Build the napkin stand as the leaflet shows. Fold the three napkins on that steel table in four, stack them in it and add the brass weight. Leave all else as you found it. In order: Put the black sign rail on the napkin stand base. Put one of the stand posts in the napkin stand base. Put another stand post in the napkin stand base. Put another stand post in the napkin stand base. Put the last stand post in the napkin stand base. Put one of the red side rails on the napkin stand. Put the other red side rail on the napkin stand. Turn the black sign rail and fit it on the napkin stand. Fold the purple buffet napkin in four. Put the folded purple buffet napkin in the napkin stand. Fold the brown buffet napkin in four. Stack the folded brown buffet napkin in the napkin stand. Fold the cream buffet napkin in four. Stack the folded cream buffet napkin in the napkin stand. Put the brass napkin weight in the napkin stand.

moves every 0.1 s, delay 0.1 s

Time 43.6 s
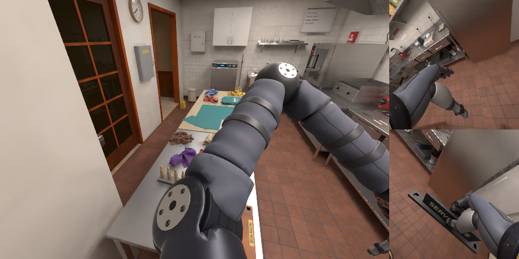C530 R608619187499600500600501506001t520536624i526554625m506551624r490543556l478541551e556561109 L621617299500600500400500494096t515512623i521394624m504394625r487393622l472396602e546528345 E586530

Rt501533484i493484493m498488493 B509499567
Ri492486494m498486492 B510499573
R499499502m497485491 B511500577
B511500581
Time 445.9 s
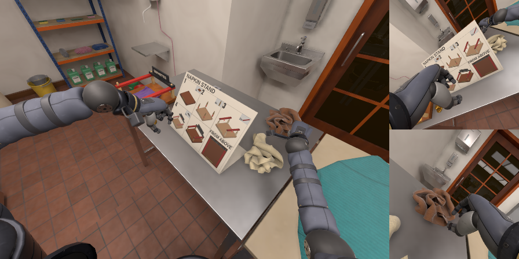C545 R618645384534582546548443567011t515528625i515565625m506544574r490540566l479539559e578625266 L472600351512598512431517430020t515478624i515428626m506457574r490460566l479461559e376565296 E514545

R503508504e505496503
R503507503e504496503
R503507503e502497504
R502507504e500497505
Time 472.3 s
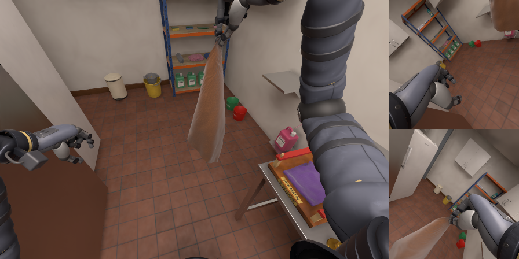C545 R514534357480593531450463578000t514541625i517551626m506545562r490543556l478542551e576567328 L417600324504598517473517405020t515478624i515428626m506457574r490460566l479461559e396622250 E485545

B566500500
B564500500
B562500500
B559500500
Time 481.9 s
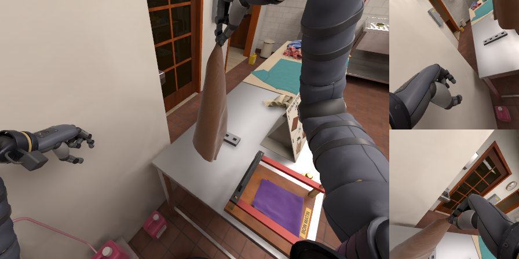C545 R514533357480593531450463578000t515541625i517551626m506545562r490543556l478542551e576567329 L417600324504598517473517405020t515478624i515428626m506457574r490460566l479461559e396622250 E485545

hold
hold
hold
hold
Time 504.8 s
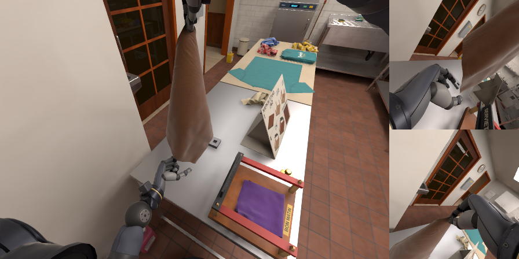C545 R496524349488590541475457587000t514541625i517551626m506545562r490543556l478542551e580523292 L489634334587521545546500411023t515480624i515427625m506457574r490460567l479461559e442633213 E514545

L515503508e508504510
L511503505e506503507
L506501502
hold
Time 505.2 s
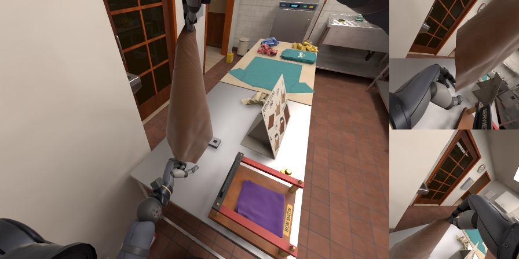C545 R496524349488590541475457587000t514541625i517551626m506545562r490543556l478542551e581523291 L496635337587521545546500411023t515480624i515427625m506457574r490460567l479461559e446635217 E514545

hold
hold
hold
hold
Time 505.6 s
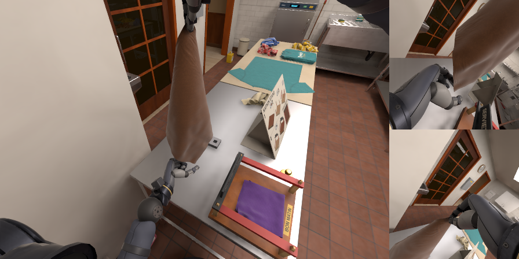C545 R496524349488590541475457587000t514541625i517551626m506545562r490543556l478542551e581523291 L497635337587521545546500411023t515480624i515427625m506457574r490460567l479461559e447635217 E514545

hold
hold
hold
hold
hold
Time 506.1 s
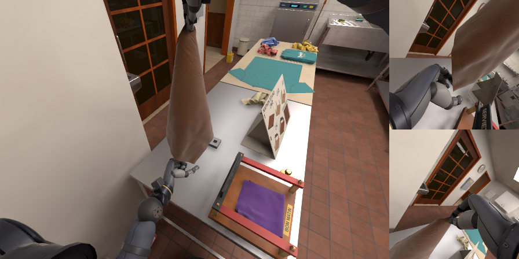C545 R496524349488590541475457587000t514541625i517551626m506545562r490543556l478542551e581523291 L496635337587521545546500411023t515480624i515427625m506457574r490460567l479461559e447635217 E514545

hold
Lt500494500i499504500
hold
Lt500494500i500504500
Lt500495500i500505500
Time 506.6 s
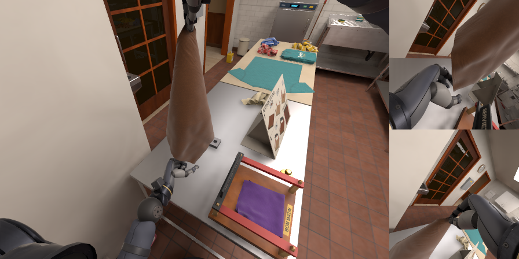C545 R496524349488590541475457587000t514541625i517551626m506545562r490543556l478542551e581523291 L496635337587521545546500411018t515476625i515429625m506457574r490460567l479461559e447635217 E514545

Lt500495500i500505500
Lt500496500i500505500
Lt500496500i500505500
Lt500496500i501505500
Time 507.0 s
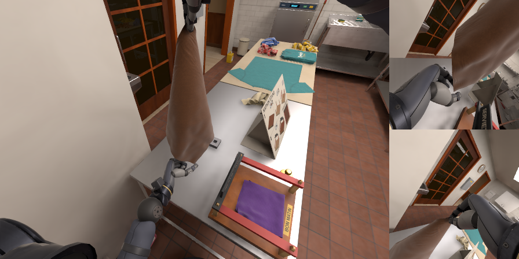C545 R496524349488590541475457587000t514541625i517551626m506545562r490543556l478542551e581523291 L496635337587521545546500411009t515470625i515434625m506457574r490460567l479461559e447635217 E514545

Lt500495500i501505500
Lt500495500i501505500
Lt500495500i500505500
Lt500495500i500505500
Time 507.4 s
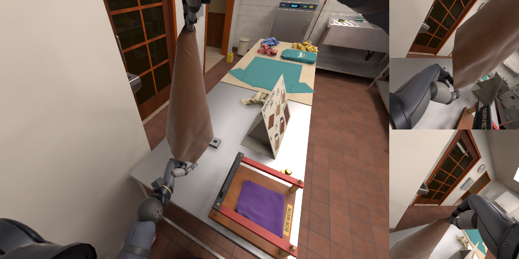C545 R496524349488590541475457587000t514541625i517551626m506545562r490543556l478542551e581523291 L496635337587521545546500411001t515465625i516440626m506457574r490460567l479461559e447635217 E514545

Lt500495500i501505500
Lt500495500i501505500
Lt500497499i500503499r500500499
Lt500492497i501508497m500500498r500500498l500499499
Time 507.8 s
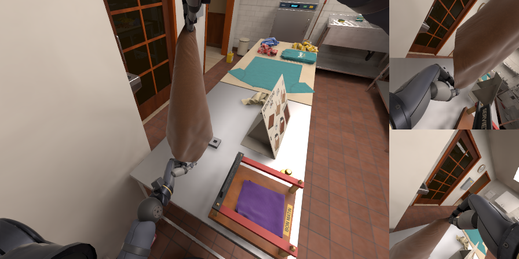C545 R496524349488590541475457587000t514541625i517551626m506545562r490543556l478542551e581523291 L496635337587521545546500411000t515460625i517445626m506457574r490460567l479461559e447635217 E514545

Lt501487495i502512495m500500497r500500497l501500497
Li502512496m500500497r500500497l501500497
Lt501488496m500500497r500500497l501499497
Lm500500497r500500497l501500498
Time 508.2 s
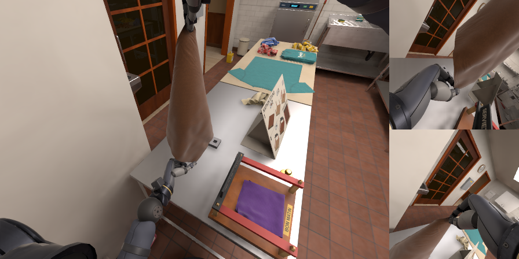C545 R496524349488590541475457587000t514541625i517551626m506545562r490543556l478542551e581523291 L496635337587521545546500411000t515459625i516446626m506457572r490460564l479461557e447635217 E514545

Lm500500497r500500497l500500498
Lm500500497r500500497l500500498
Lm500500497l500500498
Lm500500497r500499497l500499498
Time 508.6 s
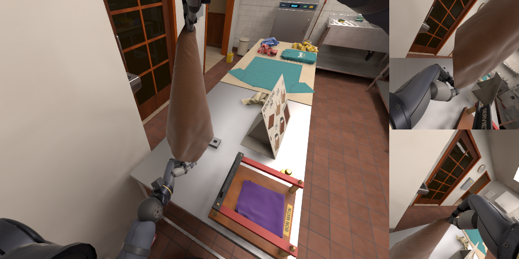C545 R496524349488590541475457587000t514541625i517551626m506545562r490543556l478542551e581523291 L496635337587521545546500411000t515459625i516446626m506456568r490460560l479461554e447635217 E514545

Lm500500497
Lm500500497l500499499
Lm500499498r500499499l500499499
hold
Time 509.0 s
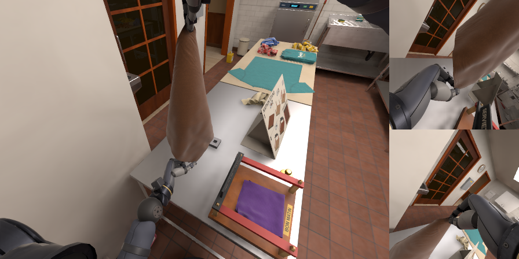C545 R496524349488590541475457587000t514541625i517551626m506545562r490543556l478542551e581523291 L496635337587521545546500411000t515459625i516446626m506456565r490459558l479460552e447635217 E514545

Lm500499499r499499499l500499499
R501501501 L499499501500501501500r499499499
R504503506500501500500 L494497501499501502500
R508505512500503500500 L488493502499501503500r500498499e487502505
R512509518499504500500 L482489503498503506500e476503510
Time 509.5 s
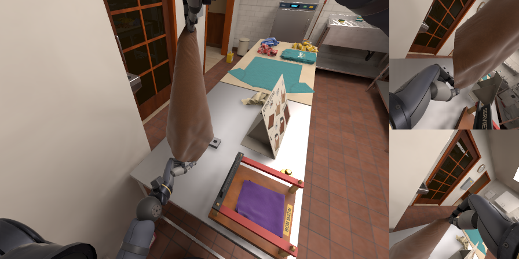C545 R497524350488590541476457587000t514541625i517551626m506545562r490543556l478542551e581524292 L495635338587522544545500411000t515459625i516446626m506455563r490458556l478458551e446635217 E514545

R515511523499505500500 L477486504497504507500e467504515
R517512526500506500500 L475485505497504507500e462503518
R517512526500506500500 L474486505497503508500e457501521
R517513525500506500500 L475485504497503508500e455497522
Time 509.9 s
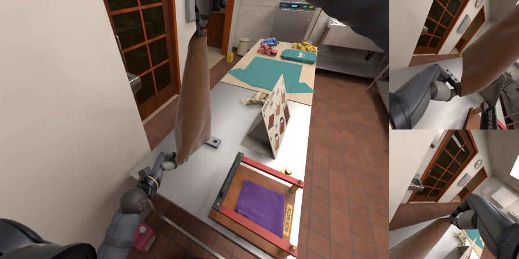C545 R503529359491591541482458589000t514541625i517551626m506545562r490543556l478542551e583527292 L486630339587532539541501409000t515459625i516446626m506455563r490457556l478458551e433636223 E514545

R517513525500506499500 L475484504497504508500
R517512524501506499500e502505501 L476484504497504508500
R517513524500506500500e501505502 L476485505497504508500
R517514524500506500500e500507503 L477484505496504508500
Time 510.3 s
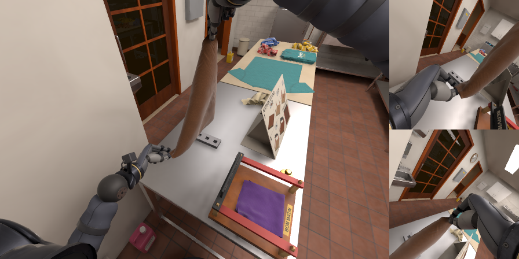C545 R511535370496591542490458590000t514541625i517551626m506545562r490543556l478542551e583530293 L475624341584544532536501407000t515459625i516446626m506455563r490457556l478458551e415634233 E514545

R517516524500506500500 L477483505496504508500
R515518523500505500500 L477483506497503508500
R515519521500504500500 L477482507497503508500
R514521520 L478481507497501508500
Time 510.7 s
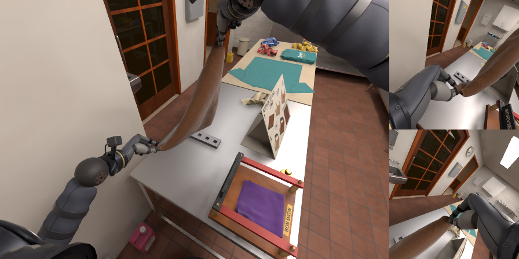C545 R518542381499591542498458591000t514541625i517551626m506545562r490543556l478542551e583534295 L465618343579556526530500405000t515459625i516446626m506455563r490457556l478458551e401629243 E514545

R514523519499500500500 L479481507497500509500
R514525517 L480480508497499509500
R513526516499500500500 L481480508497499509500
R511527515499499500500e504513501 L482481508497499509500
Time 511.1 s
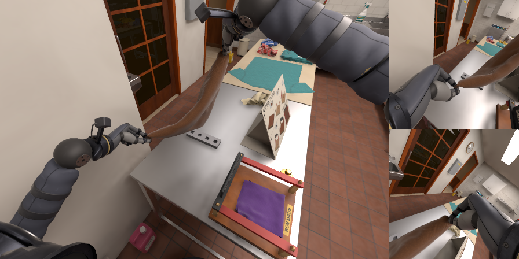C545 R524552389500591541499459591000t514541625i517551626m506545562r490543556l478542551e584541296 L455610346571567522530500405000t515459625i516446626m506455563r490457556l478458551e390622254 E514545

R511527514e504512501 L482481509497500509500
R511527514499499500500 L482480509497500508500
R511527514 L482480509497499508500
R510528514499499500500 L482480509497499509500
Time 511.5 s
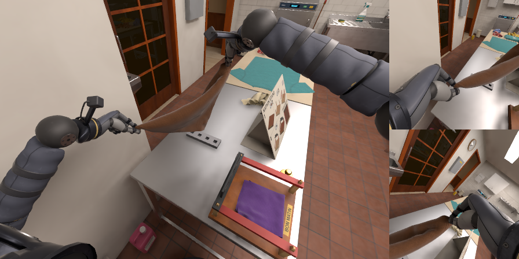C545 R529564395499592539498461592000t514541625i517551626m506545562r490543556l478542551e586547297 L447602350562576520531500405000t515459625i516446626m506455563r490457556l478458551e382612265 E514545

R510527514 L483481509497499509500
R508521511499500500500 L486485507498499507500
R506514507 L490490504499500504500
R503507503 L495495501500500502500
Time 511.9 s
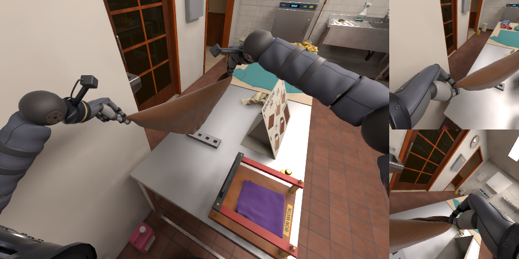C545 R533575401499593537497463593000t514541625i517551626m506545562r490543556l478542551e585553298 L439594353551584518532500405000t515459625i516446626m506455563r490457556l478458551e376601273 E514545

L498498500500500501500
hold
hold
hold
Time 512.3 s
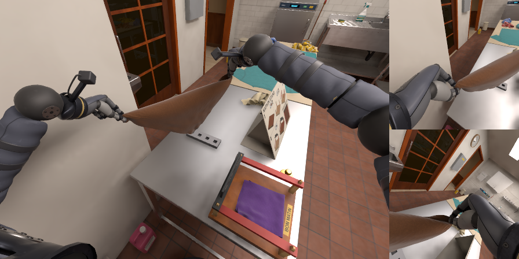C545 R534577402499593537497463593000t514541625i517551626m506545562r490543556l478542551e585554298 L438593354550585517532500405000t515459625i516446626m506455563r490457556l478458551e376599274 E514545

hold
hold
hold
hold
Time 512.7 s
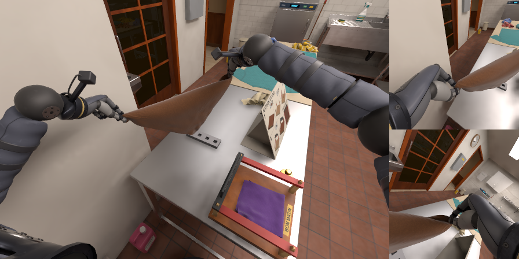C545 R534577402499593537497463593000t514541625i517551626m506545562r490543556l478542551e585554298 L438593354550585517532500405000t515459625i516446626m506455563r490457556l478458551e376599274 E514545

hold
hold
hold
hold
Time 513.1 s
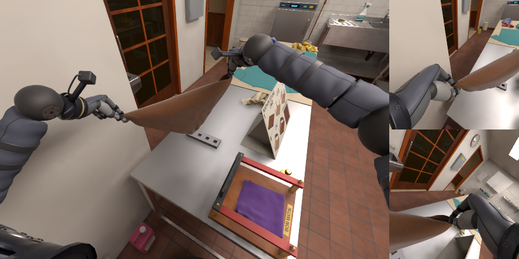C545 R534577402499593537497463593000t514541625i517551626m506545562r490543556l478542551e585554298 L438593354550585517532500405000t515459625i516446626m506455563r490457556l478458551e376599274 E514545

hold
hold
hold
hold
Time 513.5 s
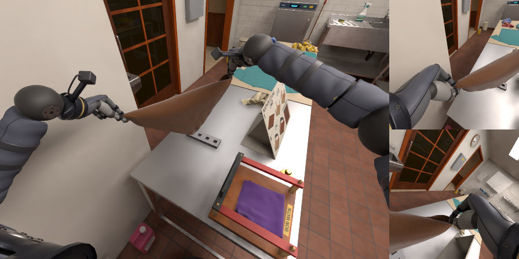C545 R534577402499593537497463593000t514541625i517551626m506545562r490543556l478542551e585554298 L438593354550585517532500405000t515459625i516446626m506455563r490457556l478458551e376599274 E514545

hold
R504504500 L502501507500500502500
R507509501499499500500 L505504516499501503500
R512515502498499500500 L507507527498503505500
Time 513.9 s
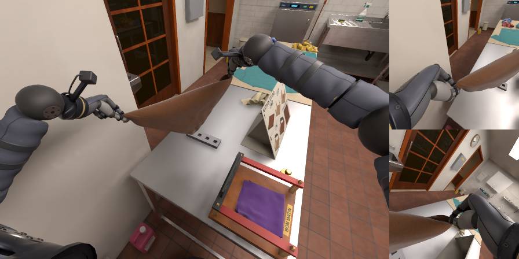C545 R535577402499593537497463593000t514541625i517551626m506545562r490543556l478542551e586554298 L438593355549585517532501405000t515459625i516446626m506455563r490457556l478458551e376598275 E514545

R515518503498500500500 L508509534498503507500
R516520504 L508509536498503507500
R516520503498500500500e507506498 L508509536499503507500
R516520502498500500500e506506498 L509510536499503507500
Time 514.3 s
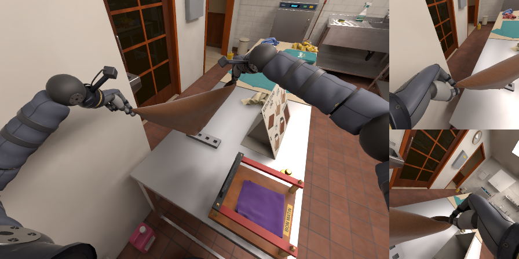C545 R540583403499594535496465593000t514541625i517551626m506545562r490543556l478542551e588558297 L441596366543590513529500404000t515459625i516446626m506455563r490457556l478458551e377592287 E514545

R515519502499500500500e506508497 L509510536498504507500
R515520503498500500500e503509499 L510510536498504508500
R515519502e505508497 L509510536499503508500
R513522499498500500500 L507515531499503508500
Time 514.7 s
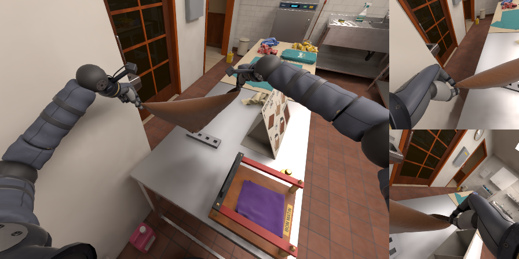C545 R547593404499595533496467594000t514541625i517551626m506545562r490543556l478542551e590561296 L444601384532594507522500403000t515459625i516446626m506455563r490457556l478458551e389594301 E514545

R509523496498500500500 L504518523499504507500
R503524491497500500500 L499520510499503505500
R498522488497500500500 L495521499500503503500
R494521485497500500500 L492522491500503502500
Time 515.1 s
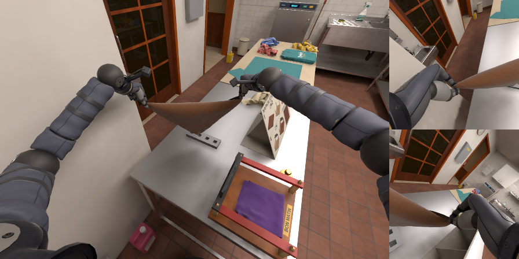C545 R551604402499596529496471596000t514541625i517551626m506545562r490543556l478542551e592566294 L445609394523597504517500402000t515459625i516446626m506455563r490457556l478458551e396595307 E514545

R492519484498500499500 L491521487500502501500
R491518483498501499500 L491519485
R492518483498501500500e506505496 L491519484500501501500
R492517483 L491519484500502500500
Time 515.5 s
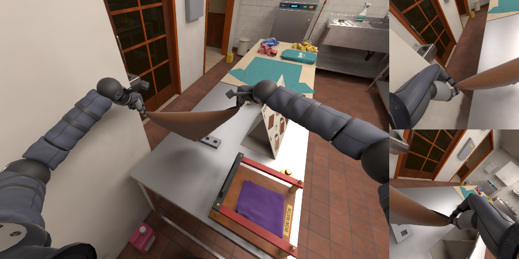C545 R548612396500597526497474596000t514541625i517551626m506545562r490543556l478542551e595571293 L442618389521598503514500401000t515459625i516446626m506455563r490457556l478458551e391597301 E514545

R491515482498501500500 L490518483
R490515481 L489517483500501500500
R490514482498501500500 L490517482
R491515482 L490518482500501500500
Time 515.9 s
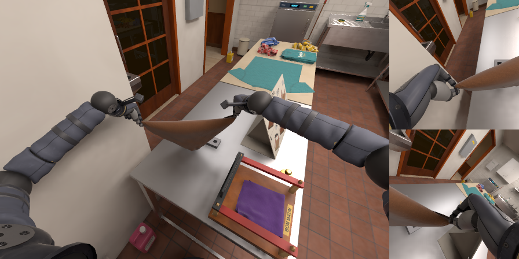C545 R544619388500597524498476597000t514541625i517551626m506545562r490543556l478542551e597573291 L438626382520598503512500401000t515459625i516446626m506455563r490457556l478458551e384597292 E514545

R490515482498501500500 L490518483
R490514481 L490518483500501500500
R490514481498501500500 L490518483
R491513482e502505497 L490518483
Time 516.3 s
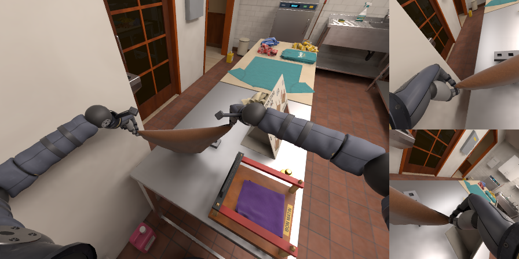C545 R540625381500598522499478598000t514541625i517551626m506545562r490543556l478542551e598577289 L434633375520598503511500401000t515459625i516446626m506455563r490457556l478458551e378595284 E514545

R491513483 L491519484
R492512484499501500500 L491520484e490489486
R492511484498501500500 L491520484
R491510484 L492520485
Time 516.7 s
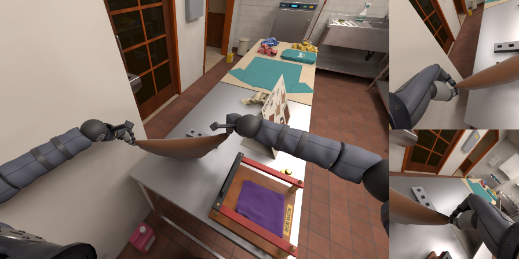C545 R536631372500598520501480598000t514541625i517551626m506545562r490543556l478542551e599580288 L429642367520598503511500401000t515459625i516446626m506455563r490457556l478458551e373592277 E514545

R491511484499501500500 L492520485
R491511485 L491520484
R491511484499501500500 L491520484
R491510484 L492520485
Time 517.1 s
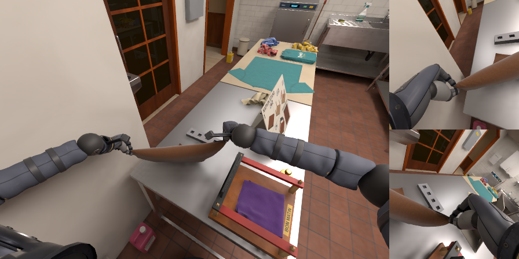C545 R532635366500598519502481598000t514541625i517551626m506545562r490543556l478542551e598584287 L426650361521598502511500401000t515459625i516446626m506455563r490457556l478458551e370589271 E514545

R491510484499501500500e497505500 L493521485
R491510483499502500500e497505500 L493521485
R490509483e496507500 L494522485500500499500
R490510482499502500500 L495522485500500498500
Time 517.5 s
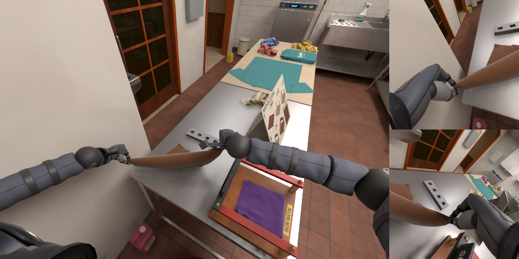C545 R528640359501598517503483598000t514541625i517551626m506545562r490543556l478542551e597587286 L422659355521598502510500401000t515459625i516446626m506455563r490457556l478458551e369588267 E514545

R491509483 L495521486500500498500
R492507486500501500500 L496517488
R494505490 L498513491500500499500
R497503494500501500500 L499506496
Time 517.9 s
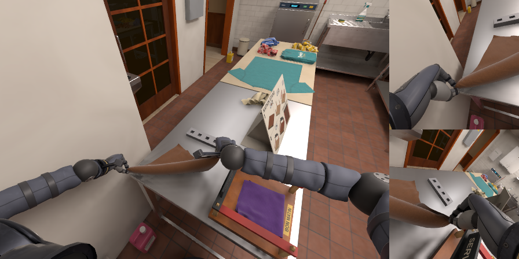C545 R524644352501599517506483598000t514541625i517551626m506545562r490543556l478542551e596591286 L420669348523597502510500401000t515459625i516446626m506455563r490457556l478458551e369591262 E514545

hold
L500500500
hold
hold
hold
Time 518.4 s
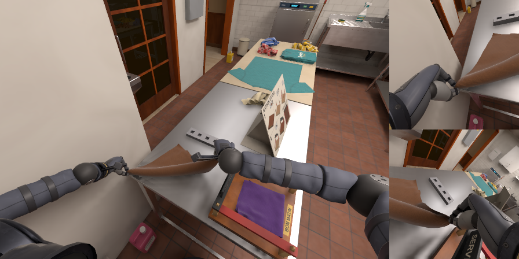C545 R523645350501599517507483598000t514541625i517551626m506545562r490543556l478542551e595592286 L420671347524597502510500401000t515459625i516446626m506455563r490457556l478458551e369591261 E514545

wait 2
L500499500
R500500500 L499498500t501495498i501505498m500500502r500501502l500501501
L499497499t500507499i499494499m500501504r500502505l501502505
L499496499t500515500i499485500m500503508r500504507l500501506
L499495499t500516500i499485500m500501508r500502507l501502507
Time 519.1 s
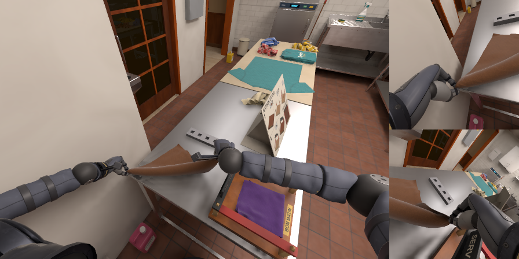C545 R523645350501599517507483598000t514541625i517551626m506545562r490543556l478542551e595592286 L419670347524597502510500401000t515460624i516445625m506455565r490458558l478459552e369591261 E514545

L499495500i499490500m500500506
L500493501t500504500m500499503r500499503
L502489502500501502500m500500502r500500502l500500501
L506482504500501503500
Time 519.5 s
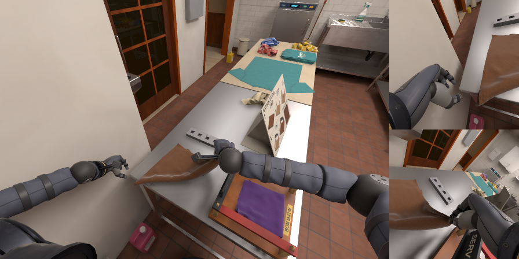C545 R523645350501599517507483598000t514541625i517551626m506545562r490543556l478542551e595592286 L419668347524597502510500401016t515475624i515431625m507457573r490460565l479461559e368588261 E514545

L509476507500502504500
L512475509499502505500
L515477511499502506500
L522481517500502505500
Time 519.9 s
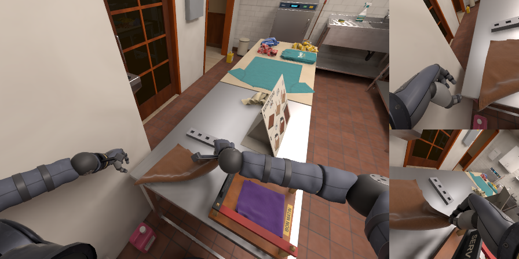C545 R523645350501599517507483598000t514541625i517551626m506545562r490543556l478542551e595592286 L422659350518598501508500400016t515475624i515431625m507457574r490460566l479461560e367585265 E514545

L529486523500502505500
L534493528500501504500
L537498530500501503500
L538499531500502504500
